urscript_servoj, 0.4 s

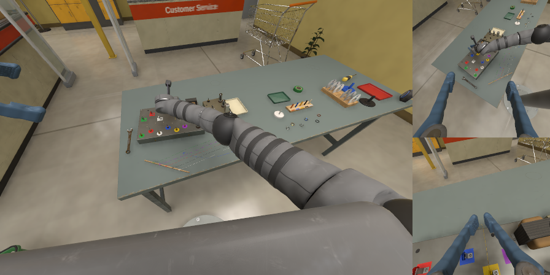R joints 68 -16 -82 32 27 -60 -91, 803 105 76, 83 -3 -55, -1 -100 5, 14. L joints 39 77 16 129 -109 118 -48, 378 329 451, 53 -43 -73, -79 -57 -24, 124. Camera 93 -9 618, 59 -7 -80, -12 -99 0
servoj([1.1790, -0.2797, -1.4245, 0.5519, 0.4735, -1.0512, -1.5876]) # right
rq_move(226) # right
servoj([0.6720, 1.3447, 0.2787, 2.2572, -1.8939, 2.0583, -0.8302]) # left
rq_move(0) # left

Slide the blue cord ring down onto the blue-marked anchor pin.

servoj([1.2143, -0.1827, -1.3885, 0.8016, 0.5641, -1.2555, -1.5497]) # right
rq_move(183) # right
servoj([0.6709, 1.3444, 0.2796, 2.2568, -1.8944, 2.0587, -0.8309]) # left
